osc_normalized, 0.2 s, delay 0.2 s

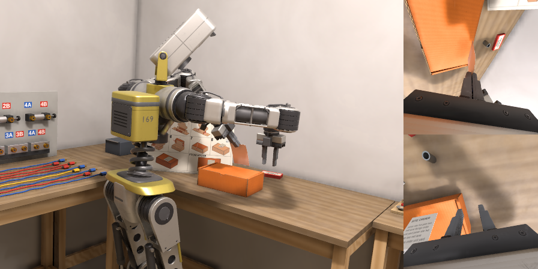R 470 -206 133, 7 2 -100, 28 -96 0, 35. L 383 -92 196, 62 -24 -75, 78 23 58, 0. Base. Camera -927 -1347 538, 65 74 -17, 75 -65 7

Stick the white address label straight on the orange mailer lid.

[0.000, 0.000, 0.000, 0.000, 0.000, 0.000, 0.36, -0.007, -0.002, -0.100, 0.000, 0.000, 0.000, 1.00, 0.000, 0.000, 0.000]
